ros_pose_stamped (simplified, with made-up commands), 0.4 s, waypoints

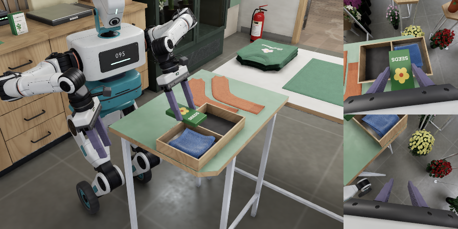R 544 -325 96, 18 19 -97, 72 -69 0, 51. L 579 5 118, 39 10 -91, 22 -97 -1, 76. Base. Camera 1333 -694 777, -64 54 -55, 64 76 -1
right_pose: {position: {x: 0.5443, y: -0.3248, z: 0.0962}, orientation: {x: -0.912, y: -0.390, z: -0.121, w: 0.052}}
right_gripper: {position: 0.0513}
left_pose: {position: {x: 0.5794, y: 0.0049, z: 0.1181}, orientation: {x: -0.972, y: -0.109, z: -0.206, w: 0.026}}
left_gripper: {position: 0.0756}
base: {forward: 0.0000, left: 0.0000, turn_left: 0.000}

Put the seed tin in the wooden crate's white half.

right_pose: {position: {x: 0.5443, y: -0.3233, z: 0.0962}, orientation: {x: -0.912, y: -0.390, z: -0.121, w: 0.052}}
right_gripper: {position: 0.0543}
left_pose: {position: {x: 0.6361, y: -0.0256, z: 0.0738}, orientation: {x: -0.971, y: -0.105, z: -0.212, w: 0.025}}
left_gripper: {position: 0.0674}
